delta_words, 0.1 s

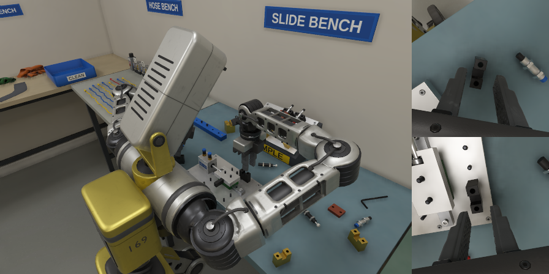R 113 571 672, 0 100 0, 75 0 66, 26. L -144 595 812, -25 97 3, 12 0 99, 34. Base. Camera 659, -3 55 83, 100 6 0

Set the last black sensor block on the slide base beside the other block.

R right 45 up 11 near 24 ccw 8 L left 1 down 2 near 1 tipaway 0 B500500500
